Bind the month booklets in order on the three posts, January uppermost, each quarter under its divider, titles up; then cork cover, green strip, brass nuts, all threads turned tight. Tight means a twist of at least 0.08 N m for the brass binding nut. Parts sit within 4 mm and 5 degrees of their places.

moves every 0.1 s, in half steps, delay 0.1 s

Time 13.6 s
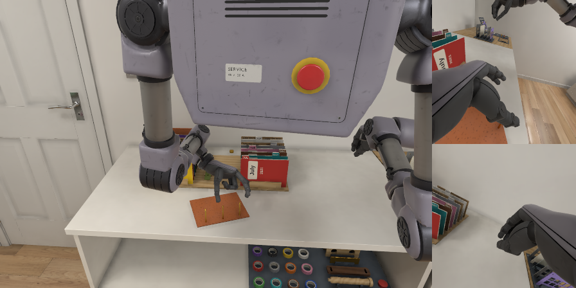C527 R613618454488593535516467593004t515537625i521557625m505557625r488557622l470558610e591593338 L511650439520564426403500474086t515503624i525403625m505403625r489460566l473463560e465596394

R464520497498500511500 L500510500
R446532494495498520500 L497516500
R433540493491496527500 L499520499
R425546493487494535500 L500524500
R419550493486494539500 L499526501
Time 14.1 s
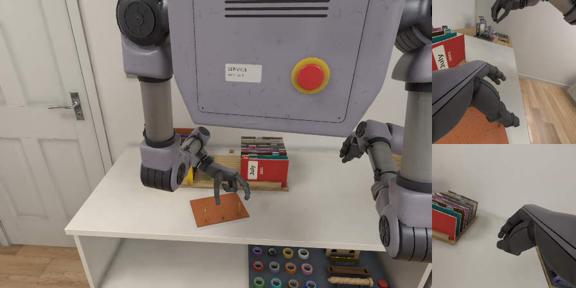C527 R599626452472591530519475595004t515537625i521557625m505557625r488557622l470558610e579595340 L511654438520564426403500474086t515503624i525403625m505403625r489460566l473463560e466596396

R419552493486494542500 L500526500
R418554492485494546500 L500526500
R418554492485492546500 L500524500
R418556492485492546500 L500522500
R416556494485494546500 L500520500
